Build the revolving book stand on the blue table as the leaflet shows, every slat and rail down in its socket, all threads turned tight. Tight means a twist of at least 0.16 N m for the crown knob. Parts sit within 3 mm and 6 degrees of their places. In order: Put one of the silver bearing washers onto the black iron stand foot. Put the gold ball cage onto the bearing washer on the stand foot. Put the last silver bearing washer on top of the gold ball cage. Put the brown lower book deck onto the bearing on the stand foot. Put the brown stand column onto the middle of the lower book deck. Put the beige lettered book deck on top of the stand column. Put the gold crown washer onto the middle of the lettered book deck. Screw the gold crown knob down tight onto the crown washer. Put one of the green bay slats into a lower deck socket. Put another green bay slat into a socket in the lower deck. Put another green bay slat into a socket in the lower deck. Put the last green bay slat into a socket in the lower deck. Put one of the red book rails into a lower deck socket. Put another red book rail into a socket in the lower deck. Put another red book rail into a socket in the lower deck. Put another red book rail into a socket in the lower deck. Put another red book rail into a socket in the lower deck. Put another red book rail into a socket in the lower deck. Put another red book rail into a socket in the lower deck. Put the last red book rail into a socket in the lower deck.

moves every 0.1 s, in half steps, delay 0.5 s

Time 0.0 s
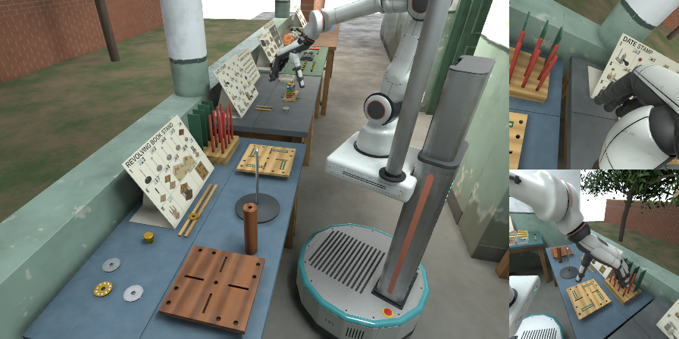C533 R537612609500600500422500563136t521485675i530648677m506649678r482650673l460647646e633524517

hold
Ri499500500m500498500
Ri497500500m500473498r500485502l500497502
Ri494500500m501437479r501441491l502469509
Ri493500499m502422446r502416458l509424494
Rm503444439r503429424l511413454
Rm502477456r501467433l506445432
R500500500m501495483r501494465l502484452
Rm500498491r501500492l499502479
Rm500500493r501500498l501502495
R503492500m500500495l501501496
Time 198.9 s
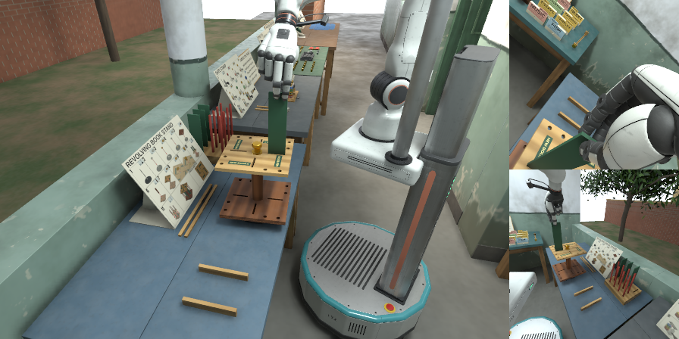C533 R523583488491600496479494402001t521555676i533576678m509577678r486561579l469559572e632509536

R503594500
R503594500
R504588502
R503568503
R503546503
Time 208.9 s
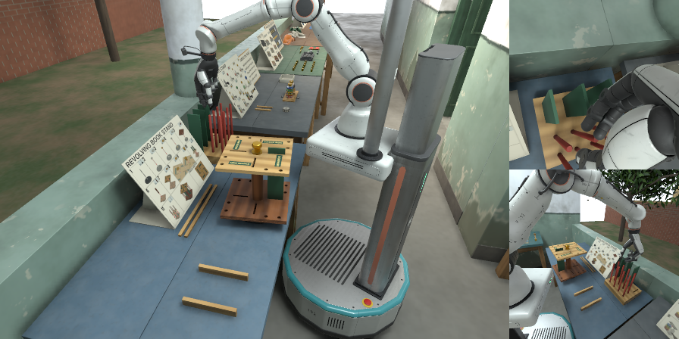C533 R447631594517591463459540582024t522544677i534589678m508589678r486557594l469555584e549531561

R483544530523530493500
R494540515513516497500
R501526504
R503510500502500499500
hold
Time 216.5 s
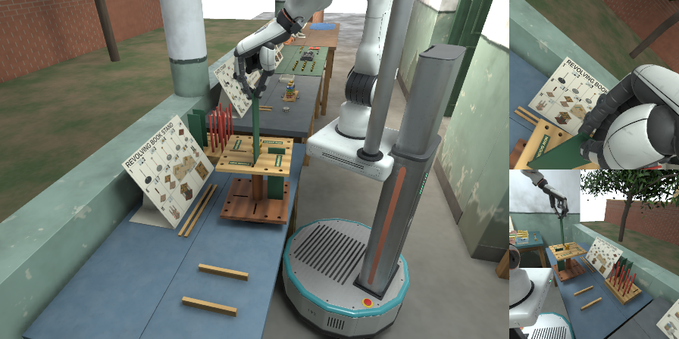C533 R502576471498600508403496525001t521555677i534577678m509578678r486560580l469560572e604509542

R500508500501492502500
R501508502500490500500
R501504502500490500500i497490496r499501499
hold
hold
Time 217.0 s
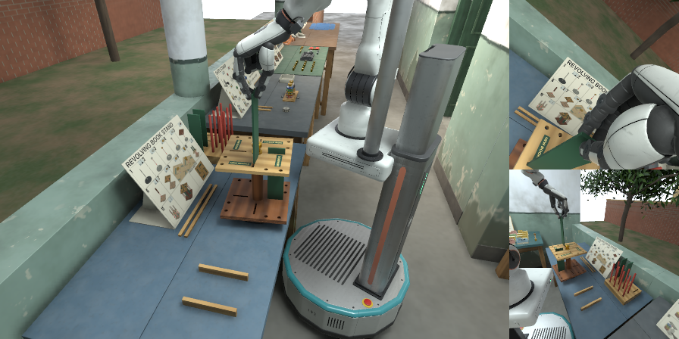C533 R502576471498600508403496524001t521555677i534577678m509578678r486560580l469560572e604509542

R500500503
R497500503
R493502504
R495502504
R498502504
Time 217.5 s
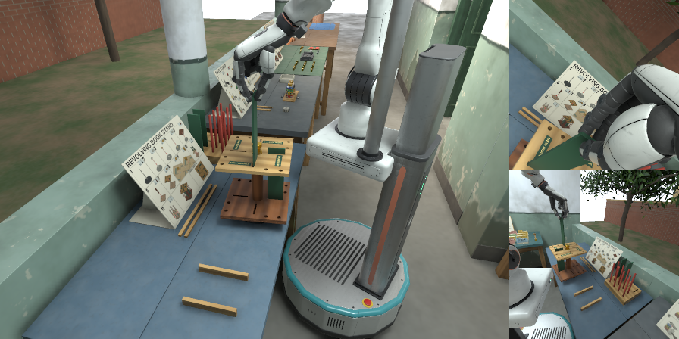C533 R502578471497600509402495517001t521555677i533577678m509577678r485561579l469560572e605509543

R500504506
R500506506
R500506503
R501508502
R501510502
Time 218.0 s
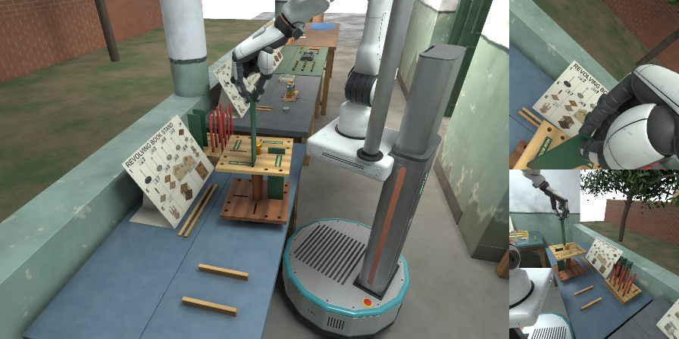C533 R501579471497600508402496517001t521555677i533577678m508577678r485561579l469560572e605509542

R501510502
hold
hold
R501498504
hold
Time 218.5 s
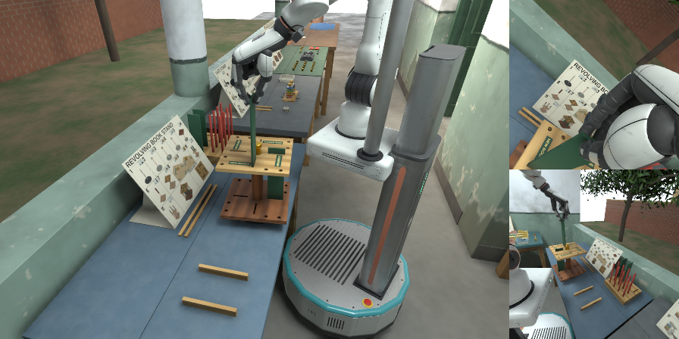C533 R500581472497600508402495517001t521555677i533577678m508577678r485561579l469560572e605509542

hold
hold
R501524502
R501552502
R501576502
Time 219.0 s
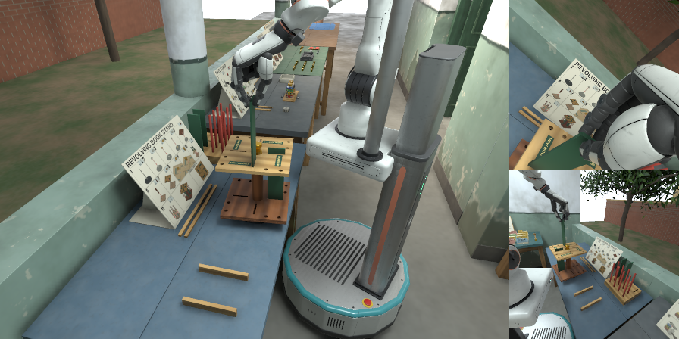C533 R500582472497600508402495517001t521555677i533577678m508577678r485561579l469560572e605509542

R503588503
R501594504
R501594504
R503594503
R503590503498498501500
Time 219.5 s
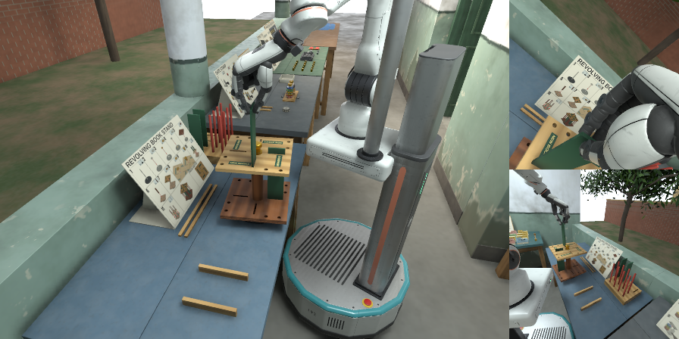C533 R500590472497600509402495517001t521555677i533577678m508577678r485561579l469560572e604509542

R503568503
R500544503
R501520502
hold
hold
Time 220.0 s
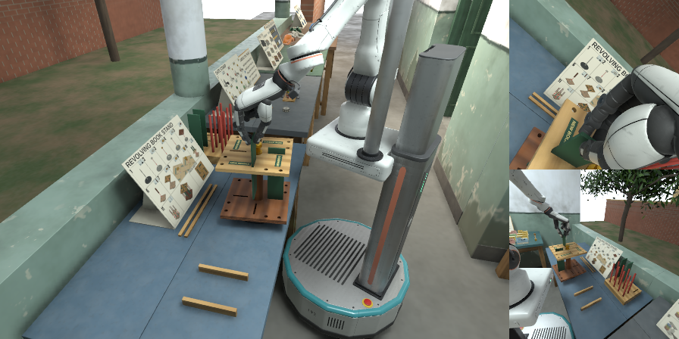C533 R500616472497600509401496517001t521555677i533577678m508577678r485561579l469560572e599509536

hold
R500500503
R500504503
R501508502
R501510502
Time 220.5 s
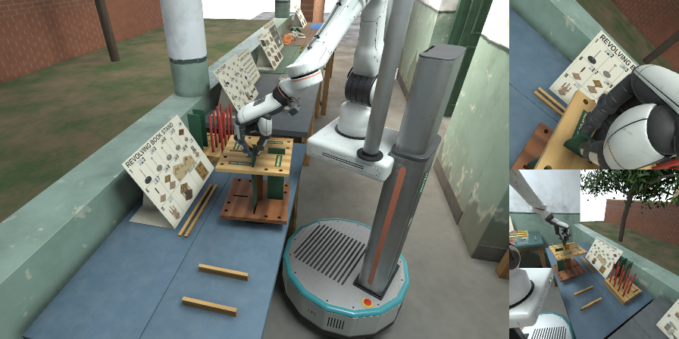C533 R501625472497600508401495516001t521555677i533577678m508577678r485561579l469560572e596510533

R501510502
R501510502
R501508502
R501508502t501518494
R501510502
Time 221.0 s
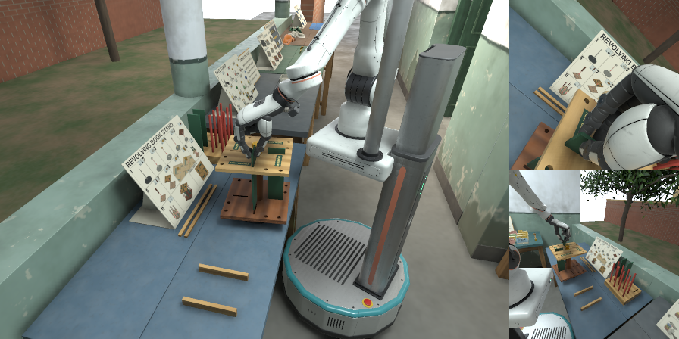C533 R500626472497600508401495516001t521555677i533577678m508577678r485561579l469560572e596510532

R500510503
R500510503
R501510502
R501508502
R501508502
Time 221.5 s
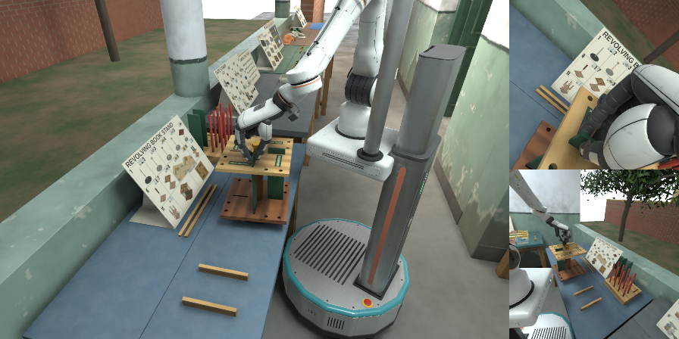C533 R501629472497600508401495516001t521555677i533577678m508577678r485561579l469560572e595510531

R501508502
R501506502
R501498502
hold
hold
